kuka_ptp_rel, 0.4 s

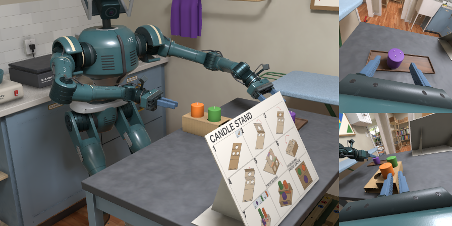R joints 81 29 -108 125 -16 -70 -78, 480 24 932, 87 47 -13, 47 -88 0, 15. L joints 61 50 -57 79 -147 48 45, 699 384 911, 84 13 -52, 16 -99 0, 80. Torso joints 312. Camera 1744 -941 1498, -75 56 -35, 61 80 -3

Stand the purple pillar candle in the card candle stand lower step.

R: PTP_REL {A1 -0.10, A2 -0.02, A3 -0.06, A4 -0.07, A5 -0.14, A6 0.02, A7 0.06}
L: PTP_REL {A1 2.57, A2 -7.64, A3 -2.58, A4 -15.46, A5 1.07, A6 -7.50, A7 -4.53}
